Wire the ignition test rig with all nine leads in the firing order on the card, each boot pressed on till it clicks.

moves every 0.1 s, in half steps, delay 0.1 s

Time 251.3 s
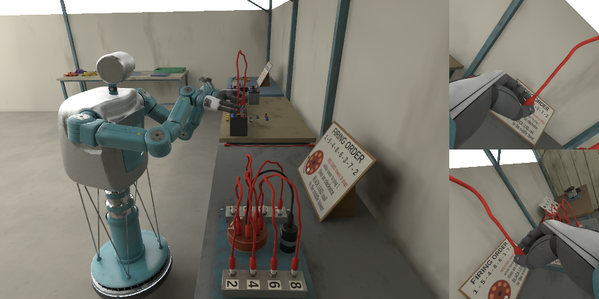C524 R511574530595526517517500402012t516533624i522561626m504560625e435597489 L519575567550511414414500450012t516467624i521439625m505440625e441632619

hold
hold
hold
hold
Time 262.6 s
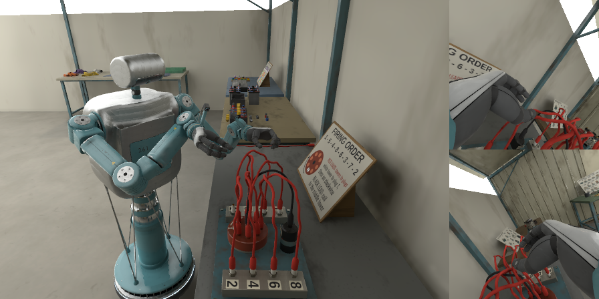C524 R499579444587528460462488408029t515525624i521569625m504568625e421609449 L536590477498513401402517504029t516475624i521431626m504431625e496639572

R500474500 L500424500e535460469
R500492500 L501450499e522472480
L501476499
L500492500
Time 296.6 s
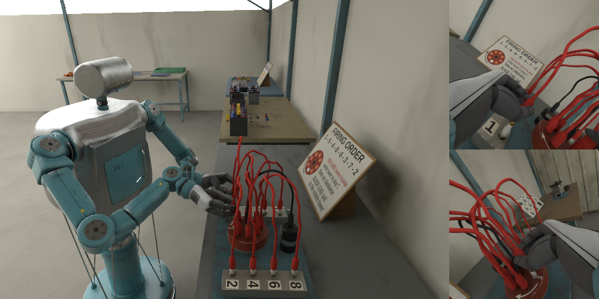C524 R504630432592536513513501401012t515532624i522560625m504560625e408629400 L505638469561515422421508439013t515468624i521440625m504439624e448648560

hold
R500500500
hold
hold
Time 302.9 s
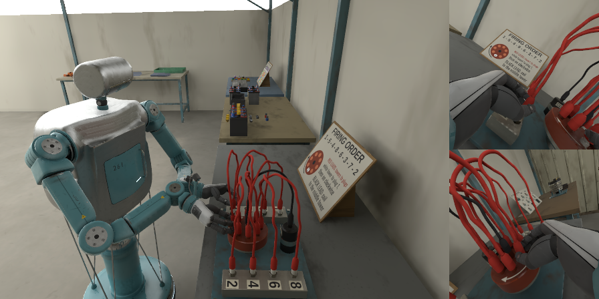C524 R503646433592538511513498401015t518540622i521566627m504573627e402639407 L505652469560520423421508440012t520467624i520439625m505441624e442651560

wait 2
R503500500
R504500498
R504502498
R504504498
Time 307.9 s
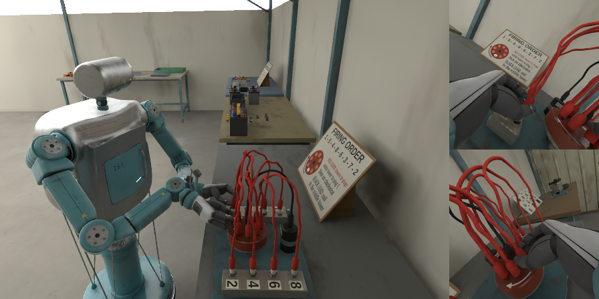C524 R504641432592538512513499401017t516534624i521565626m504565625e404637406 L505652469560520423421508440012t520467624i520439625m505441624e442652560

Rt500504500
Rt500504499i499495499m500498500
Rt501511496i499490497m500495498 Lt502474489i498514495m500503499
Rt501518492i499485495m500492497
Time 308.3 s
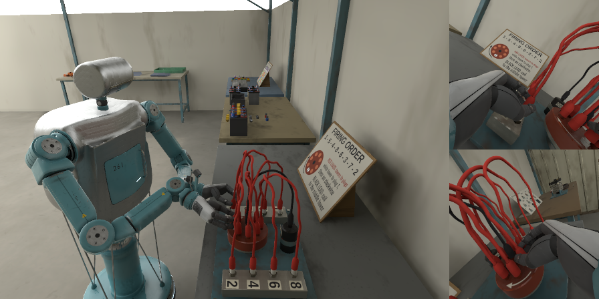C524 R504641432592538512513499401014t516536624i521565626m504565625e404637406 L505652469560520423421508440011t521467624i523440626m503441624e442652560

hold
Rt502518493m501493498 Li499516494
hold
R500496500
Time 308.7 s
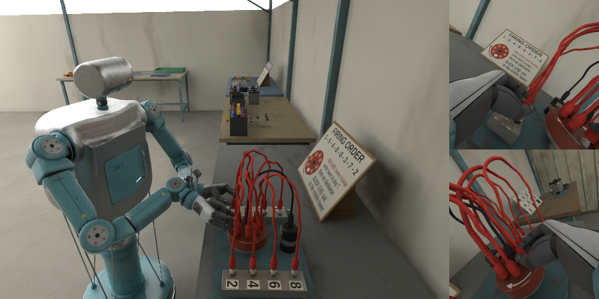C524 R505641432592538511513499401012t515537624i521564625m504564625e404637406 L505652469560520423421508440011t521466624i522439626m503441624e442652560

R500492500
R501484501501498499500
R501480501
R499484501503500497500
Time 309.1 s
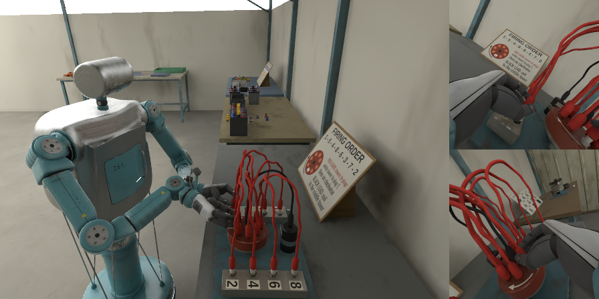C524 R505638433592537513514500401012t516537624i521564625m504564625e404637405 L505652469560520423421508440011t521466624i522439626m503441624e442652560

R497488506506500494500
R497492506
hold
hold
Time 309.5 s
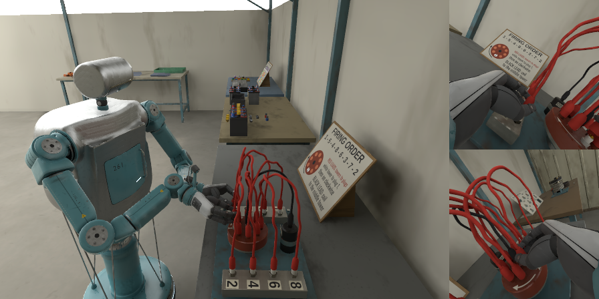C524 R504636433593534514514502401012t516537624i521564625m504564625e404637406 L505652469560520423421508440011t521466624i522439626m503441624e442652560

Lt501475490
hold
R501502499500500503500
R501502496500500506500
R503502494502500507500
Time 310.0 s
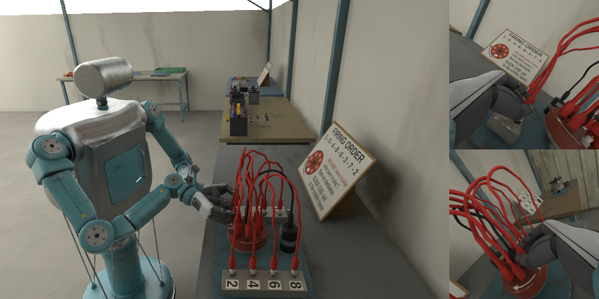C524 R504637433593535514514502401012t516537624i521564625m504564625e404637406 L505652469560520423421508440011t521467624i522439626m503441624e442652560

R503504494503500508500
hold
hold
hold
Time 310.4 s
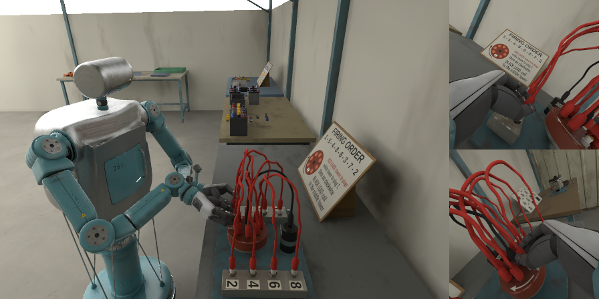C524 R505637432591539514513504401012t516537624i521564625m504564625e405636405 L505652469560520423421508440011t521467624i522439626m503441624e442652560

hold
R500506500t502520492i499485495m500492497
R500510500t502522491i499484495
R500516500
R500518500497500500500
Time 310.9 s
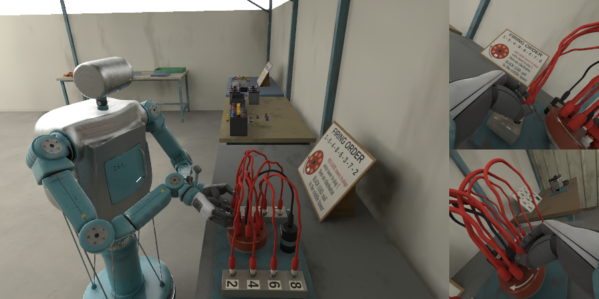C524 R504639432591539514514504401012t516537624i521563625m504564625e404637406 L505652469560520423421508440011t521467624i522439626m503441624e442652560

R500522500496500499500i499484494
R500524503494500500500m501492496e497502500
R500528503494500500500e499502501
R500532503494500500500
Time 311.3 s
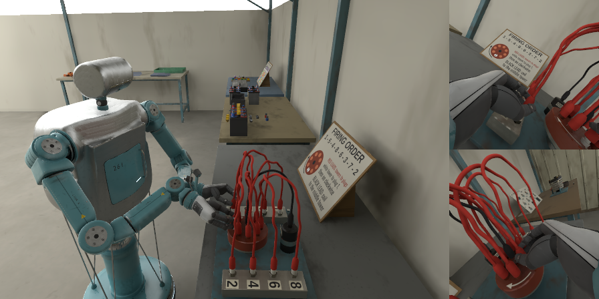C524 R504642432592538513513501401012t516537624i521563625m504563625e404637406 L505652469561520423421508440011t521467624i522439626m503441624e442652560

R499534501493500502500
R501534501
R501528501
Rt499523490m500494498
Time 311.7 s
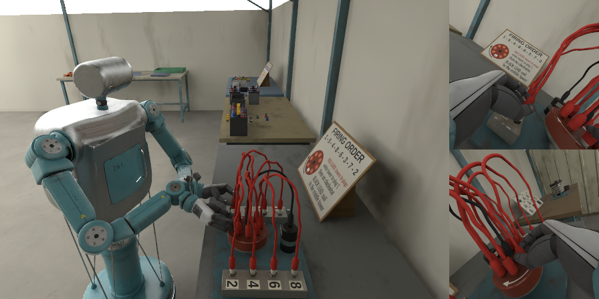C524 R504644432592537511513496401011t519537624i521564625m505562624e403638406 L505652469561520423421508440011t521467624i522439626m503441624e442652560

R503524500500500506500
hold
R503522500
R503512500
R503502500 Lt500475490i498515494m501504498
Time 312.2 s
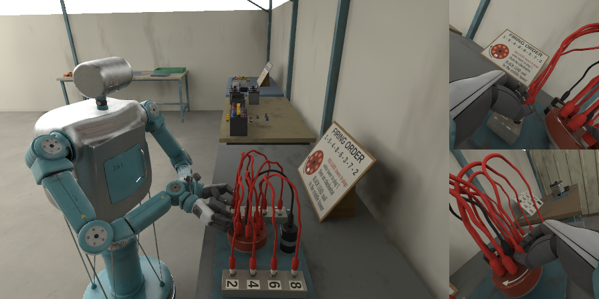C524 R504644432592538511513496401011t520537623i521564625m505563624e403638406 L505652469561520423421508440011t521467624i522439626m503441624e442652560

R503498500
R503496500
hold
hold
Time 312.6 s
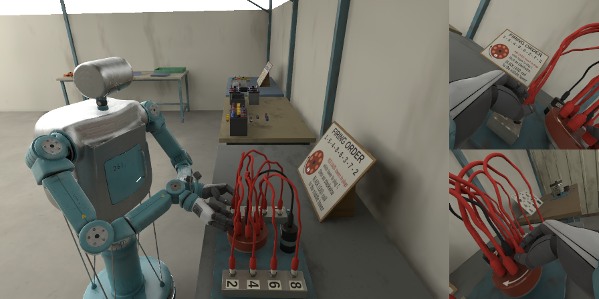C524 R504643432591539511513496401011t518537623i520564625m504563624e403638406 L505652469560520423421508440011t520466624i521439626m504441624e442652560

R501500501t501517493i500487496m500495498 Lt500481493i500512496m500503499
R500502500t500506498i500496499m500498499 L501500501t500493498i500504499m500501500
Rt500499500i500501500m500501500 Lt500501500i500499500m500499500
Rt500499500i500501500m500501500 Lt500501500i499499500
R494498500t500499500i500502500m500502500 L497498506t500501500i500498500m500498500
R484496499t500498500i500502500m500502500 L492496512t500501500i500498500m500497500
R473492496t499493500i500504500m500505500e487500485 L484492520t499505500i500494500m500494501
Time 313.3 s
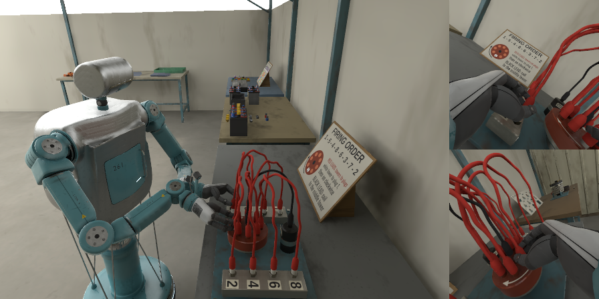C524 R503643432591539511513497401016t518535624i520567626m504565624e402638406 L505652470561520423421508440017t520470624i522437626m504439624e442652561

R466486495t498491501m500504501e485498481 L481486526t497506500m500494501
R469470495i500501500m500502501e490494482 L481474526t496504500m500495501
R474452498i500499500e500490486 L484458520
R486426498t499498500e515482490 L490434513t498501500
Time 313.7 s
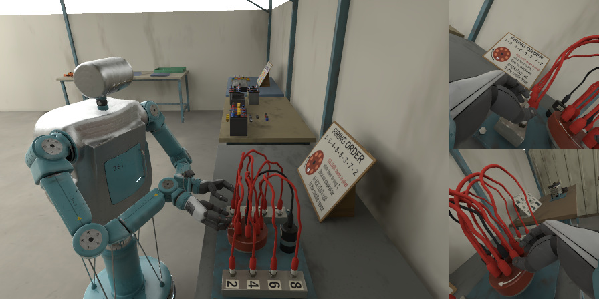C524 R497638432591539511513497401028t516527625i521570626m504569625e400637402 L501647475561520423421508440028t517475624i521431626m504433625e441651566

R494406500e531472493 L496412504499500499500m500499500e524490492
R500394500t499499500e541464497 L499398501t499500500e532488481
R500392500i501500500e545458502 L500394500t499500500e535486469
R500392500e547454503 L500394500e537484461
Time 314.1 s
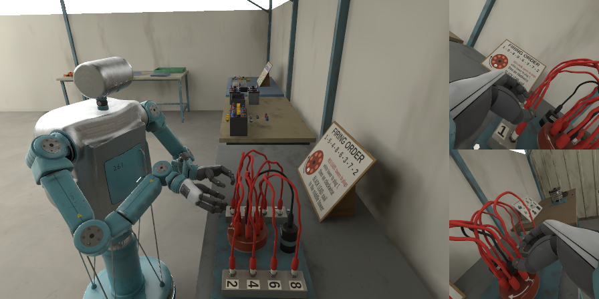C524 R496618431591539511513497401029t515525625i521569626m504569625e408630401 L500628476561519423421508439029t516475624i521431626m504432625e447649563

R500390500e548450507 L500394500e541480454
R500390500e547444509 L500394500e544476448
R501390501e548440510 L501394499e548468441
R500394500e544436512 L500394500e549460436
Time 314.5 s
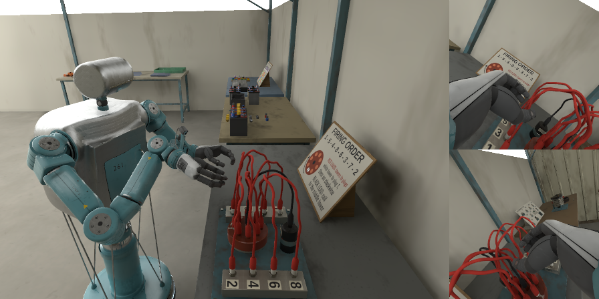C524 R495595431591539511513497401029t515525625i521569626m504569625e418619403 L500606476561519423421508440029t515475624i521431626m504432625e456644553

R500400500e539436512 L500394500e549454434
R500422500 L500396500e548446432
R500448500 L500404500e544442437
R500474500 L500426500e533450451
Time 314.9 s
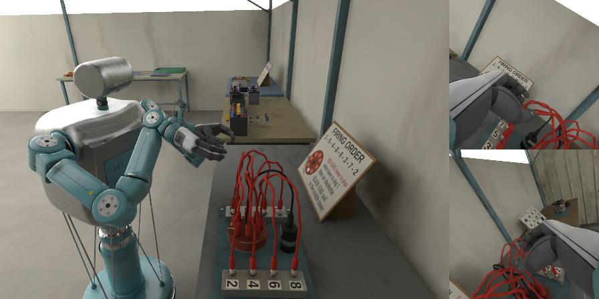C524 R495577432591539511513497401029t515525625i521569626m504569625e424608405 L500584476561519423421508440029t515475624i521431626m504432625e466633539

L500450500e519464468
L500474500e509480484
hold
hold
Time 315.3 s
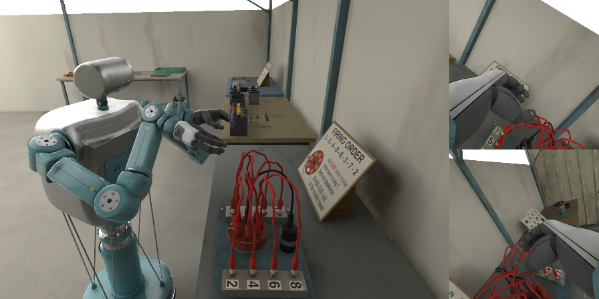C524 R495575431591539511513497401029t515525625i521569626m504569625e425607405 L500575476561519423421508440029t515475624i521431626m504432625e469628535

hold
hold
hold
hold
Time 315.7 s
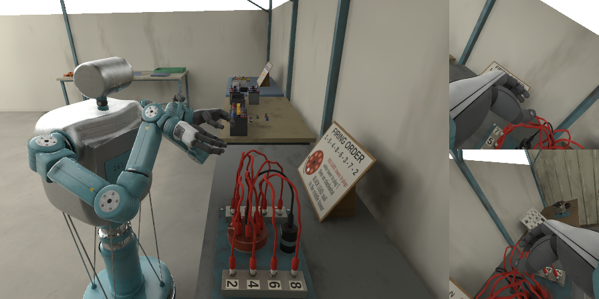C524 R495575431591539511513497401029t515525625i521569626m504569625e425607405 L500575476561519423421508440029t515475624i521431626m504432625e469628535

hold
hold
hold
hold
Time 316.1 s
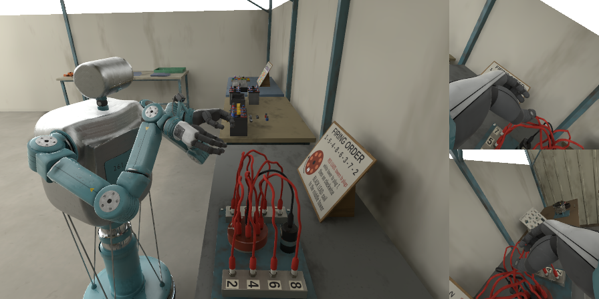C524 R495575431591539511513497401029t515525625i521569626m504569625e425607405 L500575476561519423421508439029t515475624i521431626m504432625e469628535

done
